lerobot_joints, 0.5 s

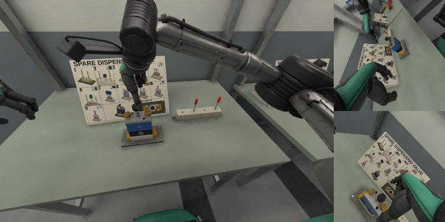R joints 100 24 -72 111 65 -91 63, 461 48 231, -2 0 -100, 94 34 -1, 69, tips 15 -12 123, 15 102 125, 6 44 74, -10 40 66, -21 39 60. L joints 21 59 26 119 94 -101 -46, 411 350 227, 26 12 -96, -36 93 1, 39, tips 16 -20 124, 24 -74 126, 6 -74 125, -10 -40 66, -22 -39 59. Torso joints 220. Base. Head -8 35. Camera 154 -12 453, 71 -12 -69, -14 -99 2
{"right_j1.pos": 99.9, "right_j2.pos": 24.2, "right_j3.pos": -72.2, "right_j4.pos": 111.1, "right_j5.pos": 64.5, "right_j6.pos": -90.9, "right_j7.pos": 63.2, "right_grip.pos": 72, "right_thumb_x.pos": 15.5, "right_thumb_y.pos": -11.8, "right_thumb_z.pos": 122.9, "right_index_x.pos": 15.2, "right_index_y.pos": 101.7, "right_index_z.pos": 125.0, "right_middle_x.pos": 6.1, "right_middle_y.pos": 43.6, "right_middle_z.pos": 74.5, "right_ring_x.pos": -9.7, "right_ring_y.pos": 40.1, "right_ring_z.pos": 66.4, "right_little_x.pos": -20.9, "right_little_y.pos": 38.6, "right_little_z.pos": 59.9, "left_j1.pos": 20.8, "left_j2.pos": 58.9, "left_j3.pos": 25.9, "left_j4.pos": 119.3, "left_j5.pos": 93.7, "left_j6.pos": -100.5, "left_j7.pos": -46.4, "left_grip.pos": 41, "left_thumb_x.pos": 15.5, "left_thumb_y.pos": -19.9, "left_thumb_z.pos": 124.2, "left_index_x.pos": 24.0, "left_index_y.pos": -73.8, "left_index_z.pos": 125.9, "left_middle_x.pos": 5.7, "left_middle_y.pos": -73.7, "left_middle_z.pos": 124.7, "left_ring_x.pos": -9.7, "left_ring_y.pos": -40.5, "left_ring_z.pos": 65.7, "left_little_x.pos": -21.6, "left_little_y.pos": -39.3, "left_little_z.pos": 59.4, "t1.pos": 219.8, "forward.pos": 0.0, "left.pos": 0.0, "turn_left.pos": 0.0, "pan.pos": -8.3, "tilt.pos": 35.2}

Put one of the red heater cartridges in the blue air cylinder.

{"right_j1.pos": 98.7, "right_j2.pos": 33.7, "right_j3.pos": -73.0, "right_j4.pos": 119.4, "right_j5.pos": 58.2, "right_j6.pos": -88.7, "right_j7.pos": 68.4, "right_grip.pos": 47, "right_thumb_x.pos": 15.6, "right_thumb_y.pos": 7.7, "right_thumb_z.pos": 124.1, "right_index_x.pos": 15.2, "right_index_y.pos": 89.8, "right_index_z.pos": 125.3, "right_middle_x.pos": 6.2, "right_middle_y.pos": 43.7, "right_middle_z.pos": 74.4, "right_ring_x.pos": -9.8, "right_ring_y.pos": 40.2, "right_ring_z.pos": 66.4, "right_little_x.pos": -20.7, "right_little_y.pos": 38.6, "right_little_z.pos": 60.1, "left_j1.pos": 20.7, "left_j2.pos": 58.9, "left_j3.pos": 25.9, "left_j4.pos": 119.4, "left_j5.pos": 93.6, "left_j6.pos": -100.5, "left_j7.pos": -46.4, "left_grip.pos": 40, "left_thumb_x.pos": 15.5, "left_thumb_y.pos": -19.9, "left_thumb_z.pos": 124.2, "left_index_x.pos": 23.9, "left_index_y.pos": -73.8, "left_index_z.pos": 125.8, "left_middle_x.pos": 5.2, "left_middle_y.pos": -73.5, "left_middle_z.pos": 124.7, "left_ring_x.pos": -9.8, "left_ring_y.pos": -40.5, "left_ring_z.pos": 65.7, "left_little_x.pos": -21.3, "left_little_y.pos": -38.6, "left_little_z.pos": 58.9, "t1.pos": 220.3, "forward.pos": 0.0, "left.pos": 0.0, "turn_left.pos": 0.0, "pan.pos": -8.3, "tilt.pos": 35.2}
